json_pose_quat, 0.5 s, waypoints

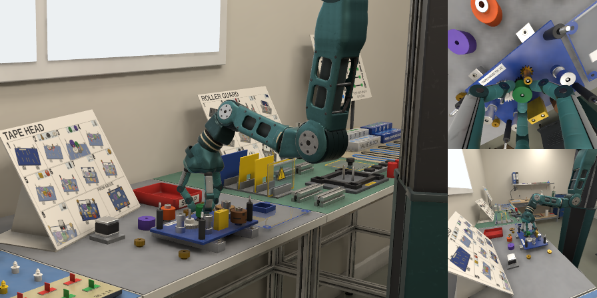R 376 -204 919, 0 0 -100, -99 14 0, 30, tips 0 -23 152, 20 11 152, -21 12 152. Base. Camera 201 1552 1401, 7 -98 -19, -100 -8 3
{"arm": {"position": [0.376, -0.204, 0.919], "rotation": [0.002, -0.655, 0.756, 0.000], "gripper": 0.030, "thumb": [0.000, -0.023, 0.152], "index": [0.020, 0.011, 0.152], "middle": [-0.021, 0.012, 0.152]}, "base": [0.000, 0.000, 0.000]}

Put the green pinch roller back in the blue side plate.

{"arm": {"position": [0.376, -0.204, 0.918], "rotation": [0.002, -0.654, 0.756, 0.001], "gripper": 0.040, "thumb": [0.000, -0.029, 0.152], "index": [0.024, 0.014, 0.152], "middle": [-0.025, 0.015, 0.152]}}
